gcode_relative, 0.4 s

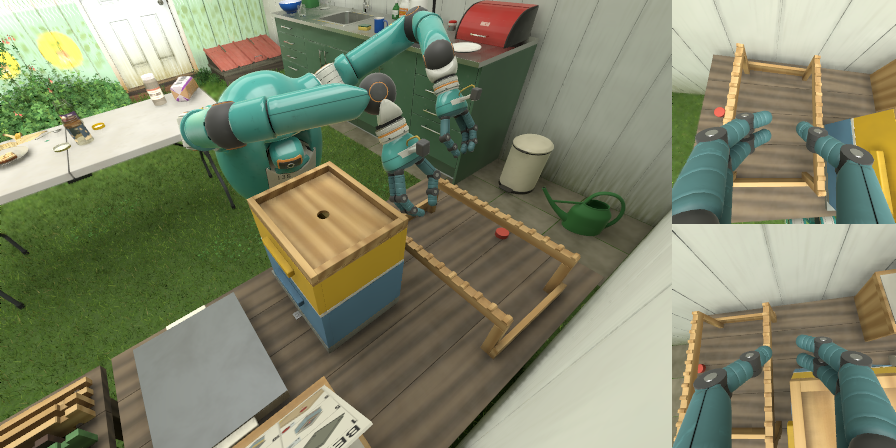R 683 32 1110, 57 6 -82, -4 -99 -9, 26, tips 0 -22 145, 12 21 147, -12 21 147. L 584 283 1093, 57 -10 -81, -1 -99 12, 27, tips 0 22 146, 12 -21 146, -12 -22 147. Base. Camera 974 -360 1528, -61 37 -70, 58 81 -8

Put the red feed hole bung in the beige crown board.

T1 G91 G1 X0.0 Y0.0 Z0.0 A0.0 B0.0 C0.0 S26.9
T2 G91 G1 X0.0 Y0.0 Z0.0 A0.0 B0.0 C0.0 S26.8
M100 (base) 33.0 55.7 -0.1
